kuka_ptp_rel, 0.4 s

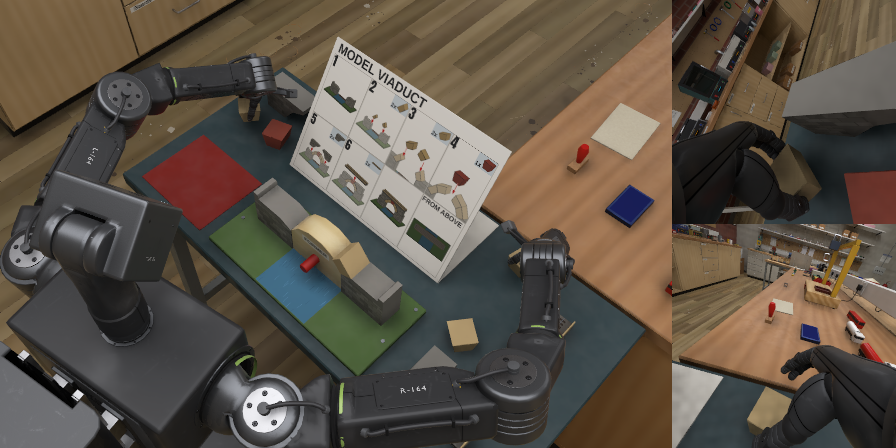R joints 100 57 -120 77 85 -27 60, 657 -359 65, 17 40 -90, 92 -39 0, 72, tips 13 -4 104, 20 81 105, 5 82 105, -9 34 56, -18 33 50. L joints 98 26 -125 56 72 -68 77, 677 327 47, -15 17 -97, -74 -67 0, 45, tips 13 -9 105, 20 -66 105, 5 -67 106, -8 -34 48, -18 -34 43. Torso joints 636. Base. Camera -135 -459 1177, 47 32 -82, 55 -83 -1

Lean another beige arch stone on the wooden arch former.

R: PTP_REL {A1 -0.25, A2 -0.08, A3 0.17, A4 -0.14, A5 -0.18, A6 0.09, A7 0.56}
R: GRIP(72.4)
L: PTP_REL {A1 0.01, A2 -0.06, A3 0.19, A4 -0.05, A5 -0.04, A6 -0.19, A7 -0.09}
L: GRIP(29.9)
